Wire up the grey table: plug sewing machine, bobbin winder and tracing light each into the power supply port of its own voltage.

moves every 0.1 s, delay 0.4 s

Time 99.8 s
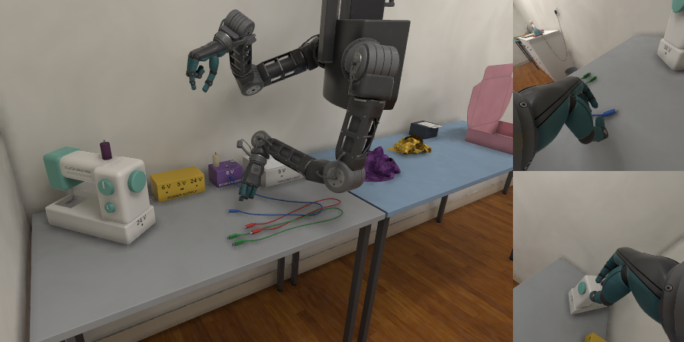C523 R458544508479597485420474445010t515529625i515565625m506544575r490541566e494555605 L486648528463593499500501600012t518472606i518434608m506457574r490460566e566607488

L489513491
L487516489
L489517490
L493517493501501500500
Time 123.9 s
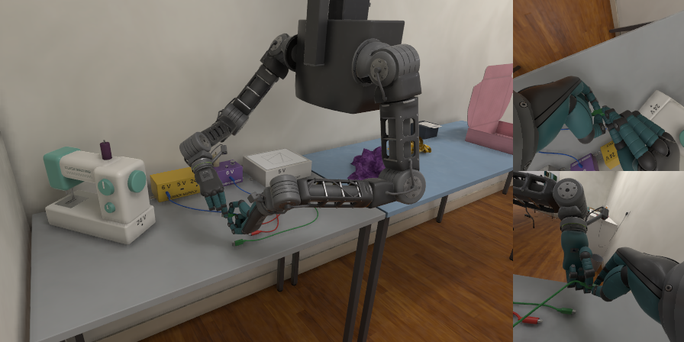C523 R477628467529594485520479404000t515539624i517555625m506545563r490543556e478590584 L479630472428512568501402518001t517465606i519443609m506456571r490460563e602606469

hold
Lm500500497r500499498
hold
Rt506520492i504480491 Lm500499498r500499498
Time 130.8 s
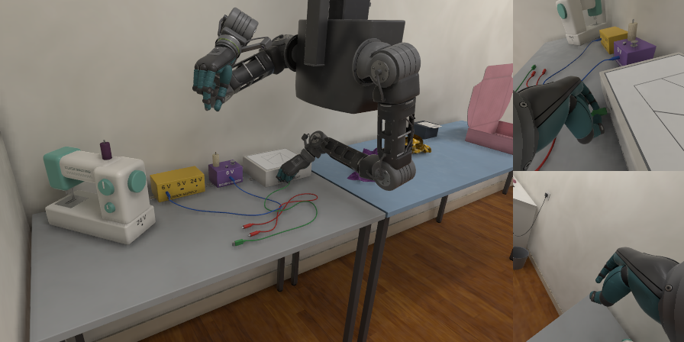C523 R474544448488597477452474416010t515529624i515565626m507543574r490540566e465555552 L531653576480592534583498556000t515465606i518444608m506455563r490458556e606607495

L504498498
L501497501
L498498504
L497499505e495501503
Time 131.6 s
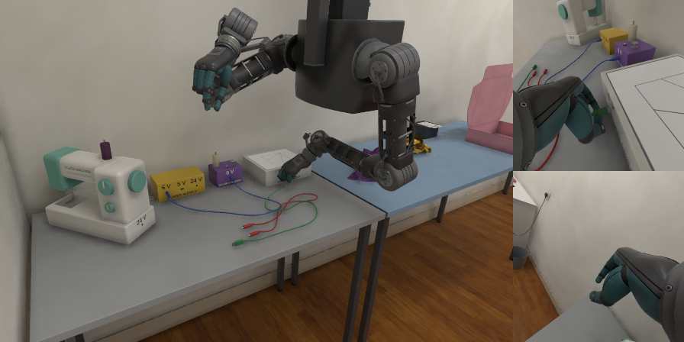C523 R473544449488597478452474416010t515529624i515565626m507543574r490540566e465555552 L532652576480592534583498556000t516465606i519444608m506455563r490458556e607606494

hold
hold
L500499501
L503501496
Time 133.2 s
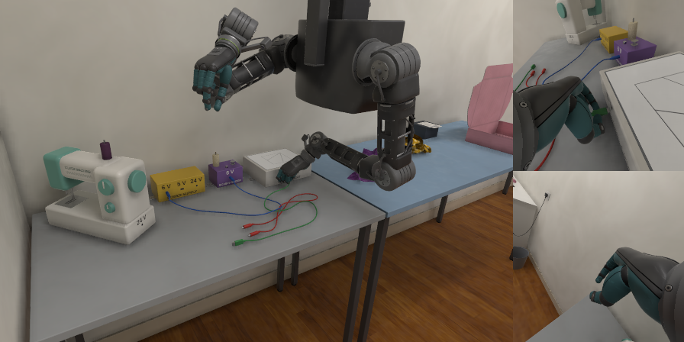C523 R474544449488597477452474416010t515529624i515565626m507543574r490540566e465555552 L531654576480592534583498556000t515465606i519444608m506455563r490458556e606607494

L503499496
L505496497
L505493499
L502494502
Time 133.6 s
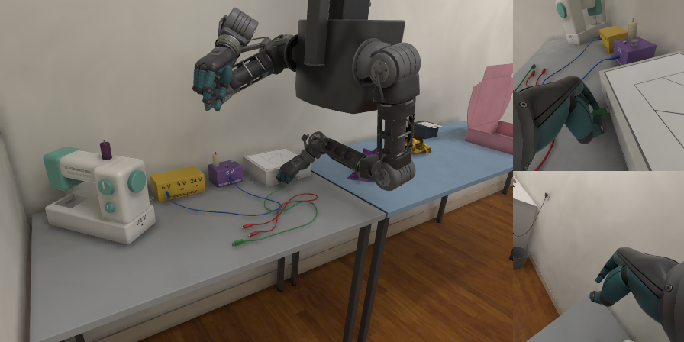C523 R474544449488597477452474416010t515529624i515565626m507543574r490540566e465555552 L531654576480592534583498556000t515465606i519444608m506455563r490458556e605607495

L499497504
L497499505
L497499505e494501504
L497498505
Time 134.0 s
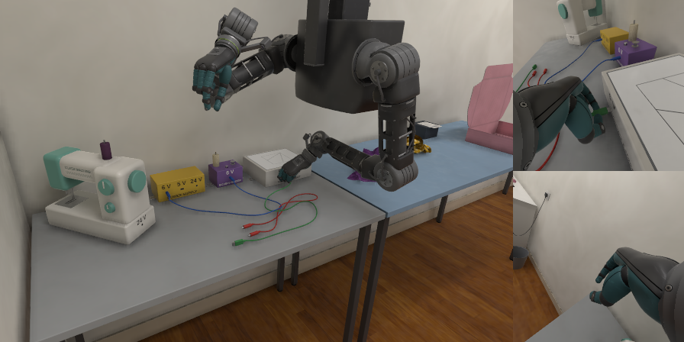C523 R474544449488597477452474416010t515529624i515565626m507543574r490540566e465555552 L532652576480592534583498556000t516465606i519444608m506455563r490458556e607606493

L496498507
hold
hold
hold
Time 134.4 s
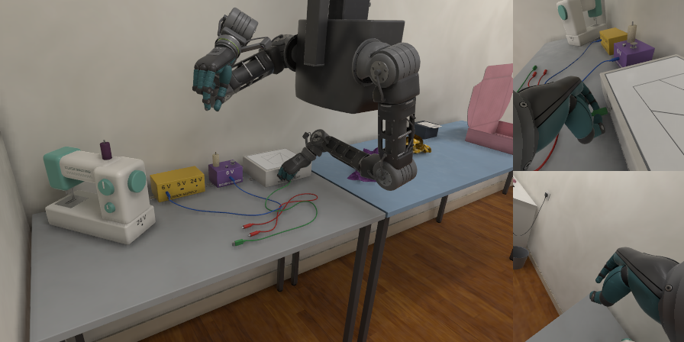C523 R474544449488597477452474416010t515529624i515565626m507543574r490540566e465555552 L532651577480592534583498556000t516465606i519444608m506455563r490458556e606607494

L498499504
L498500502
L499501500
L500501499
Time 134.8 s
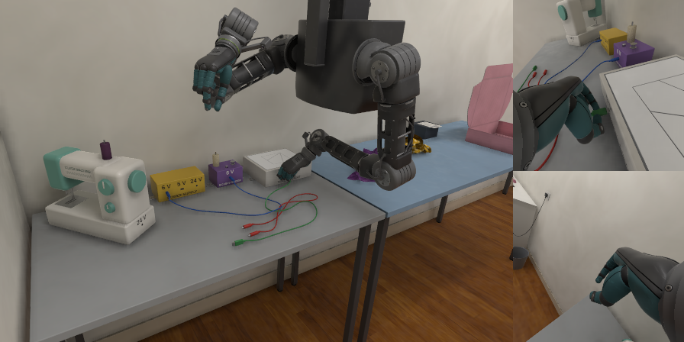C523 R474544449488597477452474416010t515529624i515565626m507543574r490540566e465555552 L532651577480592534583498556000t515465606i519444608m506455563r490458556e606607495

L501500497
L503500494
L505500492
L505500492
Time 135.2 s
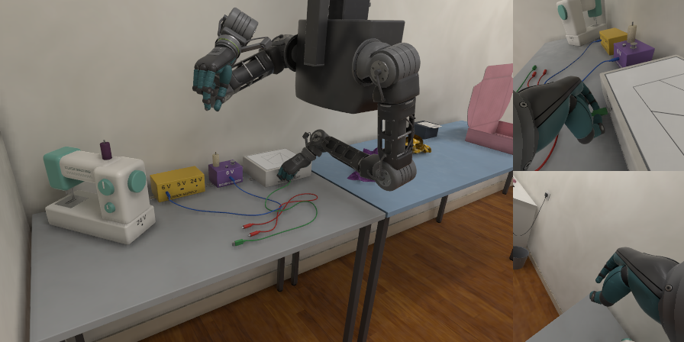C523 R474544449488597478452474416010t515529624i515565626m507543574r490540566e465555552 L532651577480592534583498556000t516465606i519444608m506455563r490458556e606607494

L503500495
hold
hold
L503502495500502501500
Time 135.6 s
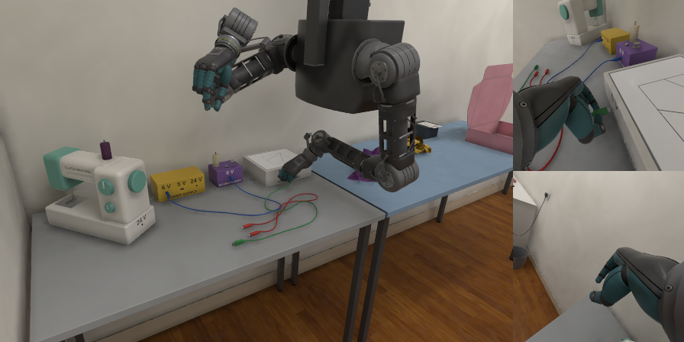C523 R474544449488597478452474416010t515529624i515565626m507543574r490540566e465555552 L533651574480592534583498556001t516465606i519444608m506455563r490458556e608606492

L506503489500504501500
L507504487499505501500
L506502490499505501500
L503501495
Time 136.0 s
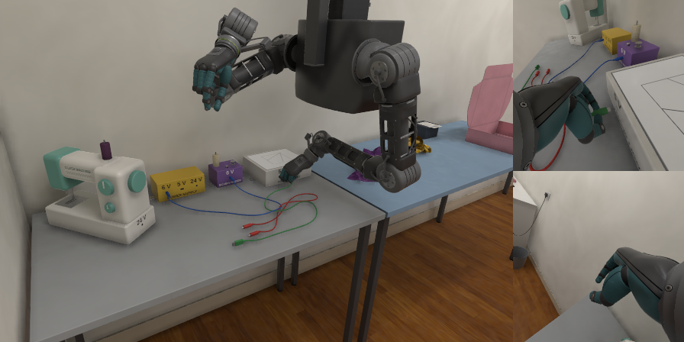C523 R473544449488597478452474416010t515529624i515565626m507543574r490540566e465555552 L533651573479592535583498556001t516465606i519444608m506455563r490458556e608606490

hold
hold
hold
L498500504500498500500e496502504
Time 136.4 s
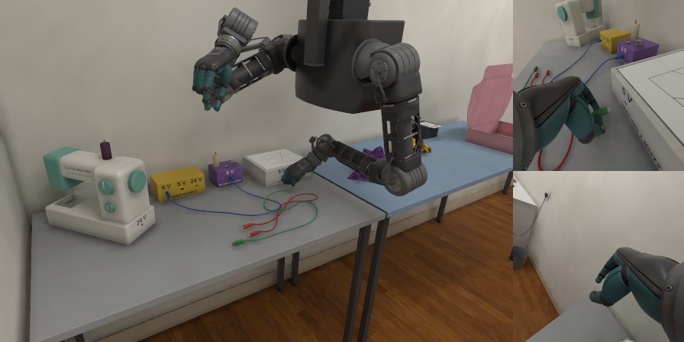C523 R473544449488597478452474416010t515529624i515565626m507543574r490540566e465555552 L536653569480592535587500550001t516465606i519444608m506455563r490458556e610606484

L495500508501496500500
L492500512501495499500
L492500513500495498500
L493499513500495499500
L494499510500495499500
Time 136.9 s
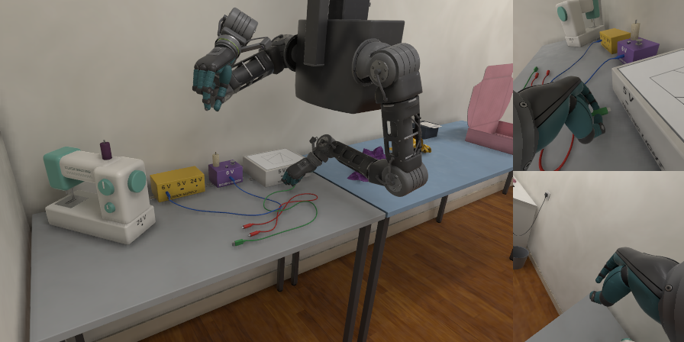C523 R474544449488597478452474416010t515529624i515565626m507543574r490540566e465555552 L536653569480592535586500550001t516465606i519444608m506455563r490458556e610606484

L496500507
L497500505
L497500504
L497499504
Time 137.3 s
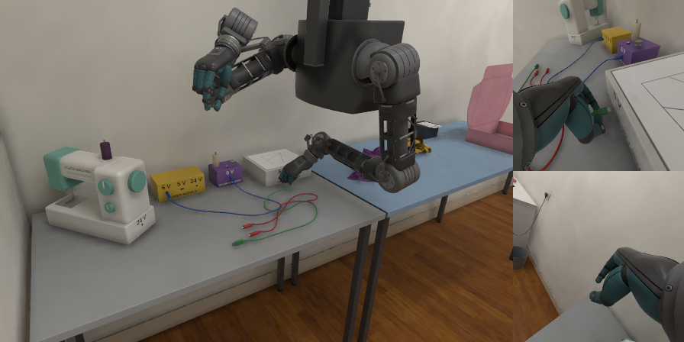C523 R473544449488597478452474416010t515529624i515565626m507543574r490540566e465555552 L533653574479592534582498557001t516465606i519444608m506455563r490458556e608607492

L497498506
L496498507
hold
hold
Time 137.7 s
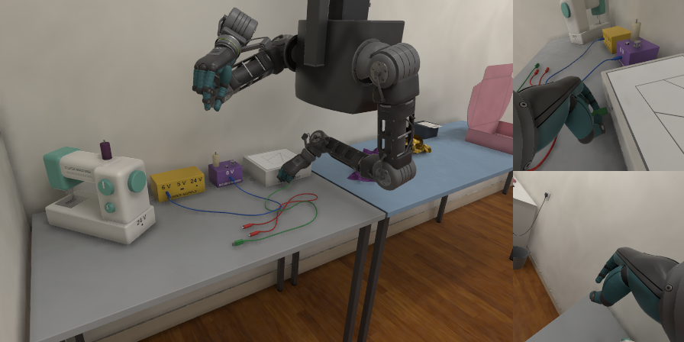C523 R474544449488597478452474416010t515529624i515565626m507543574r490540566e465555552 L531653576479592533581497559000t516465606i519444608m506455563r490458556e607607495

hold
hold
L496498507501500500500
L496498508
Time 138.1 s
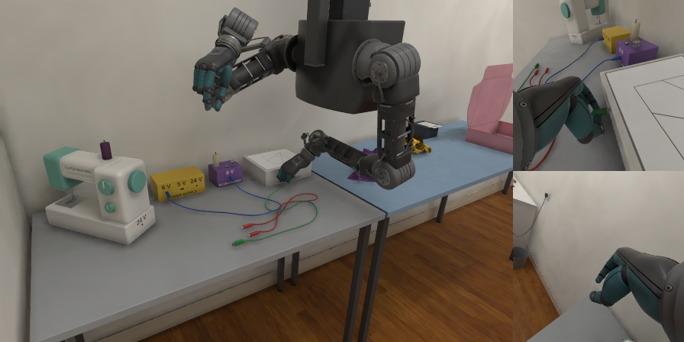C523 R474544449488597477452474416010t515529624i515565626m507543574r490540566e465555552 L531653577479592533581497559000t515465606i519444608m506455563r490458556e606607497

L496497509501499499500
L496497509
hold
L495498509501500500500
hold
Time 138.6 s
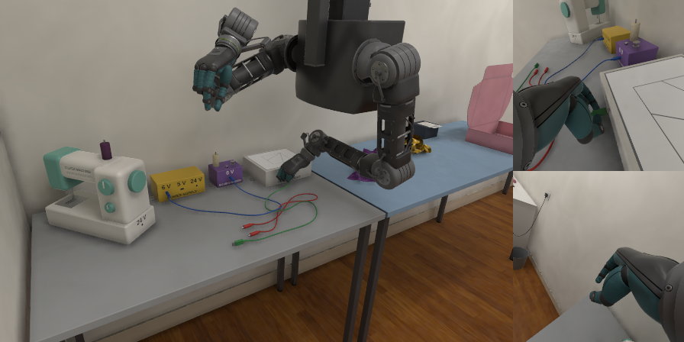C523 R474544449488597477452474416010t515529624i515565626m507543574r490540566e465555552 L531652577479592533581497559000t515465606i519444608m506455563r490458556e606607497

hold
hold
hold
L496499509501500500500
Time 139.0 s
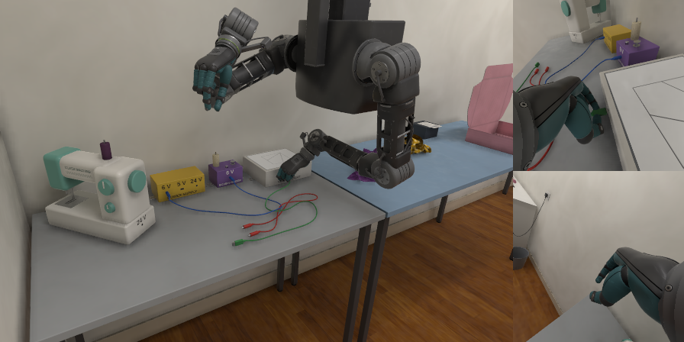C523 R474544448488597477452474416010t515529624i515565626m507543574r490540566e465555552 L531652577480592533580496560000t514465606i519444608m506455563r490458556e606606498

L495499510
hold
L497497508
L496495508500499500500
L496494509
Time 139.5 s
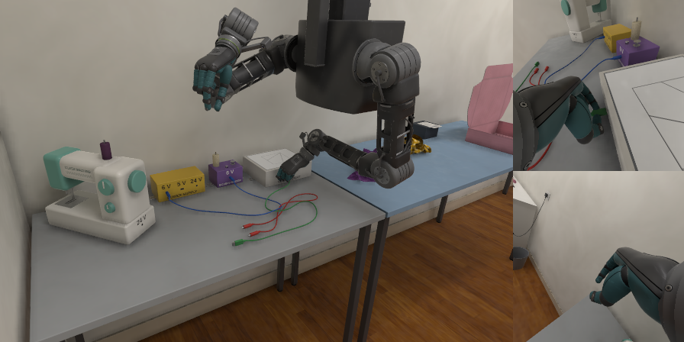C523 R474544448488597477452474416010t515529624i515565626m507543574r490540566e465555552 L530653578480592533580496560000t514465606i519444608m506455563r490458556e606606498

L496494509
L496495509
L496496509
L496497509
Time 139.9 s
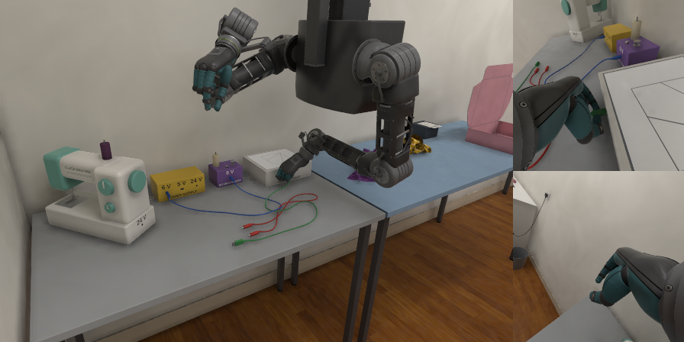C523 R474544448488597477452474416010t515529624i515565626m507543574r490540566e465555552 L530652578480592533579495561000t514465606i519444608m506455563r490458556e606606499

hold
hold
L497498507501501501500
L498498504
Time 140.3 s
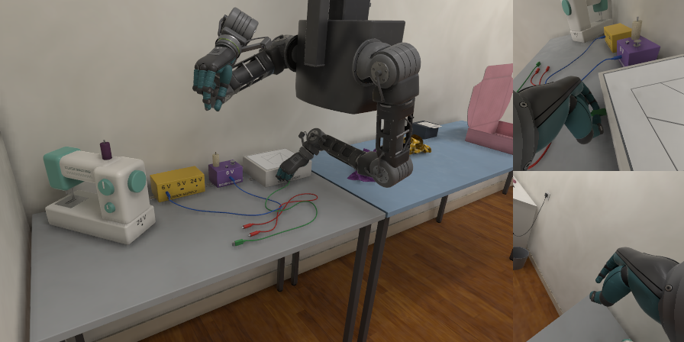C523 R474544448488597477452474416010t515529624i515565626m507543574r490540566e465555552 L530652578480592532579496562000t514465606i518444608m506455563r490458556e606606500

L499499502501501501500
L500500500500502501500
L500500499
L500500499
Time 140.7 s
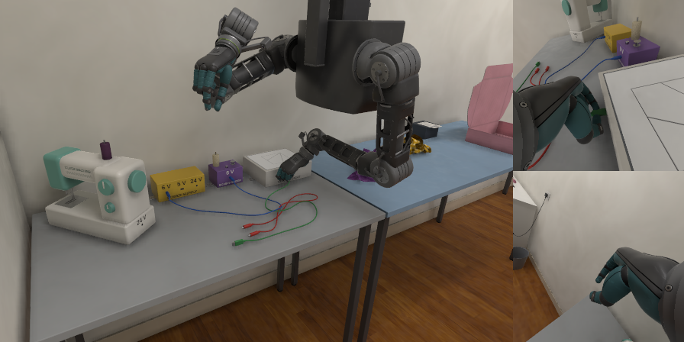C523 R474544449488597477452474416010t515529624i515565626m507543574r490540566e465555552 L530652578480592533579496561000t514465606i519444608m506455563r490458556e606606500

L500500499
hold
hold
hold
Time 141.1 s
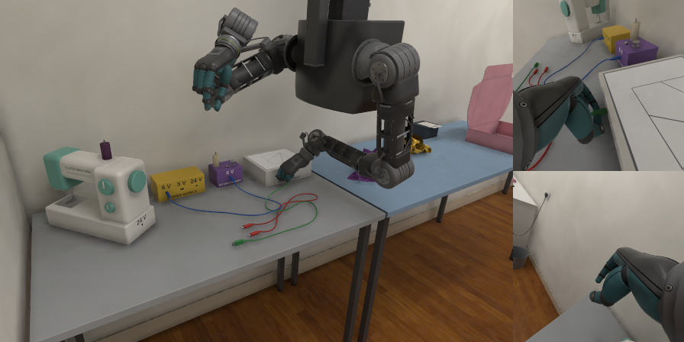C523 R474544449488597478452474416010t515529624i515565626m507543574r490540566e465555552 L530653578479592533580496560000t515465606i519444608m506455563r490458556e606606498

L501500498
hold
hold
L501500498
hold
hold
L500500499
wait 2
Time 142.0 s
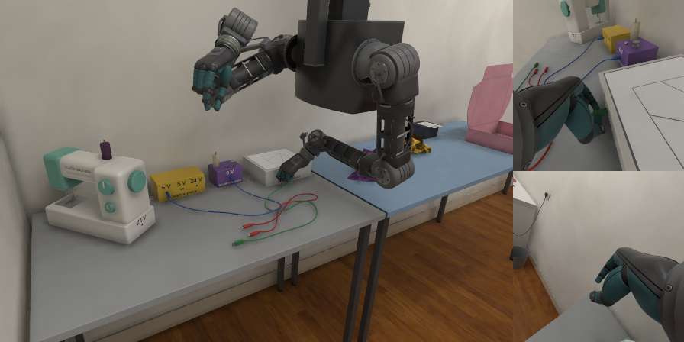C523 R473544449488597478452474416010t515529624i515565626m507543574r490540566e465555552 L530653578479592533580496559001t516465607i519444608m506455563r490458556e607606497

hold
L500500500
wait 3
Li505521486r500499500
L500500499t503484491i503514491m500501503r500500503
Lt502496498i500502497m500502507r500501505
